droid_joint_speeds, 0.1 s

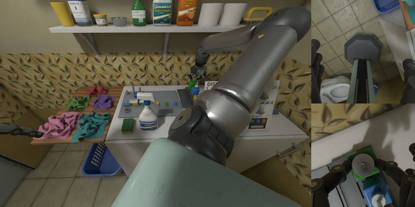R joints 33 130 -68 90 -45 7 -121, 190 -871 1002, 10 -49 -87, -97 -22 1, 34, tips 0 -26 144, 23 78 145, 0 25 146, -23 79 145. L joints 143 10 -117 96 -69 50 -98, 485 29 1132, 0 0 -100, 0 -100 0, 126, tips 0 76 145, 23 -74 147, 0 -74 147, -23 -74 147. Torso joints 676. Base. Head -61 42. Camera 94 -76 1408, 36 -64 -68, -87 -49 0

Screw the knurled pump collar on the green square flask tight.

[0.00, 0.00, 0.00, 0.01, 0.00, 0.00, 0.00, 0.61, 0.000, -0.008, 0.010, 0.000, 0.065, -0.042, 0.000, 0.000, 0.000, 0.000, 0.013, -0.012, 0.00, 0.01, 0.00, 0.00, 0.00, 0.00, 0.00, 0.00, 0.000, 0.000, 0.000, 0.000, 0.000, 0.000, 0.000, 0.000, 0.000, 0.000, 0.000, 0.000, 0.000, 0.000, 0.000, 0.00, 0.00, 0.00]
